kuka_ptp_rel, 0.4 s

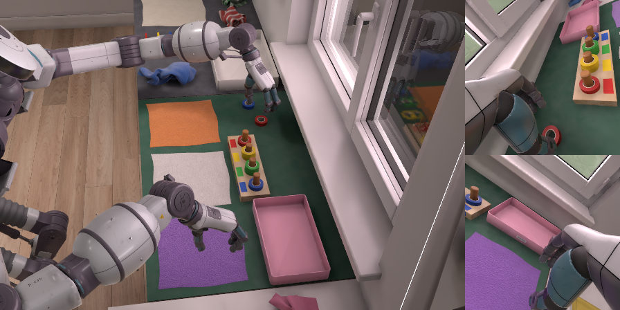R joints 135 70 -97 118 67 -64 48, 731 -311 132, 0 0 -100, 99 11 0, 62, tips 21 17 153, 30 99 154, 6 99 155. L joints 100 45 -45 74 82 -76 -28, 906 332 96, 0 -1 -100, -68 73 -1, 62, tips 21 -17 153, 30 -99 155, 6 -99 155. Torso joints 285. Base. Camera 675 -1175 1287, 7 72 -69, 100 -6 4

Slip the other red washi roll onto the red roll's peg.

R: PTP_REL {A1 0.13, A2 0.04, A3 0.07, A4 0.10, A5 0.06, A6 -0.13, A7 0.01}
L: PTP_REL {A1 -0.98, A2 -0.74, A3 -1.10, A4 -3.78, A5 1.14, A6 1.86, A7 -4.89}
L: GRIP(62.1)
SET_torso({t1 -0.9})
